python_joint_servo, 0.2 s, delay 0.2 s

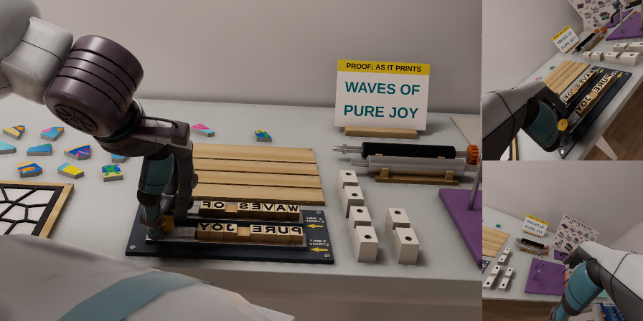R joints 129 63 -63 101 -105 89 -146, 773 -385 314, 0 0 -100, 100 0 0, 119, tips 21 -14 152, 30 130 154, 6 130 155. L joints 144 42 -114 126 55 -72 96, 682 81 43, 1 -1 -100, -100 -5 0, 31, tips 21 -32 153, 34 -84 155, 9 -83 154. Torso joints 282. Camera 26 -273 502, 84 32 -45, 37 -93 5
right.servo_j([2.248, 1.106, -1.092, 1.761, -1.834, 1.555, -2.548])
right.gripper.move(0.119)
right.move_thumb(0.021, -0.014, 0.152)
right.move_index(0.030, 0.130, 0.154)
right.move_middle(0.006, 0.130, 0.155)
left.servo_j([2.520, 0.740, -1.993, 2.206, 0.961, -1.254, 1.675])
left.gripper.move(0.031)
left.move_thumb(0.021, -0.032, 0.153)
left.move_index(0.034, -0.084, 0.155)
left.move_middle(0.009, -0.083, 0.154)
torso.move(0.282)

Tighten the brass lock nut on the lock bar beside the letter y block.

left.servo_j([2.479, 0.537, -1.935, 2.082, 1.198, -1.717, 2.332])
left.gripper.move(0.028)
left.move_thumb(0.021, -0.035, 0.153)
left.move_index(0.034, -0.081, 0.155)
left.move_middle(0.009, -0.081, 0.154)
